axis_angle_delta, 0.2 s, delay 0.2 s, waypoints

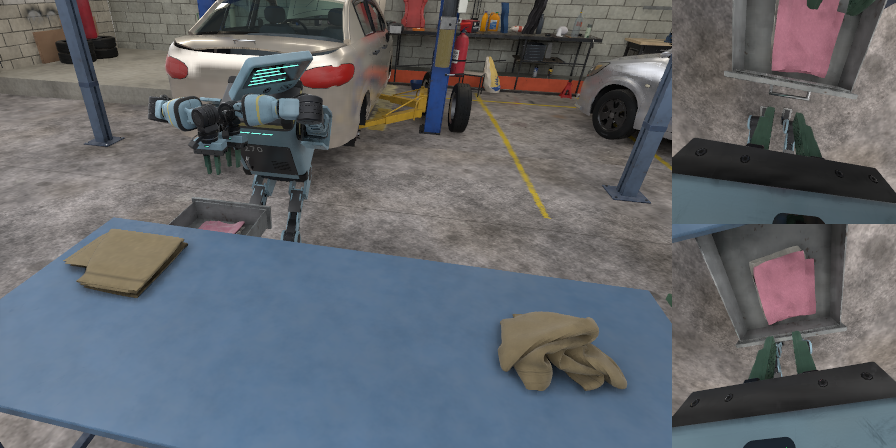R 535 -37 972, -4 0 -100, 4 -100 0, 24. L 412 -14 953, 11 1 -99, -7 -100 -1, 27. Base. Camera 1831 675 1588, -84 -16 -51, -20 98 2

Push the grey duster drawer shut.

right position: 1.0 -1.9 1.5; rotation: 0.03 -1.00 0.00 4.5
left position: -0.5 0.3 -0.8; rotation: 0.17 -0.24 -0.96 7.7
base: 0.0 0.0 0.0
